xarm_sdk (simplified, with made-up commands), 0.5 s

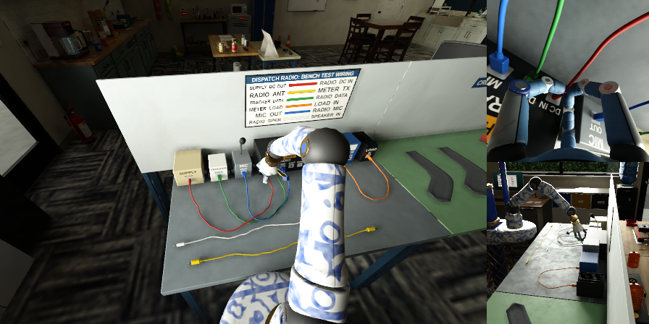R 658 -85 34, 36 1 -93, -11 99 -3, 2, tips 0 -13 132, 5 3 131, -7 5 131. Base. Head -10 42. Camera 23 136 721, 73 -13 -67, -17 -99 0
arm.set_servo_cartesian([657.9, -85.2, 33.8, -178.0, 20.9, -172.9])
arm.set_gripper_position(13)
arm.move_thumb(0.0, -13.0, 132.2)
arm.move_index(5.0, 3.3, 131.5)
arm.move_middle(-6.6, 5.0, 130.8)
base.move(0.0, 0.0, 0.0)
head.move(-9.9, 42.1)

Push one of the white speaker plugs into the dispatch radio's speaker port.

arm.set_servo_cartesian([651.8, -83.7, 35.3, -178.0, 20.9, -172.8])
arm.set_gripper_position(136)
arm.move_thumb(0.0, -19.2, 133.1)
arm.move_index(17.7, 10.0, 132.9)
arm.move_middle(-16.2, 9.6, 132.8)
base.move(0.2, 0.0, 0.0)
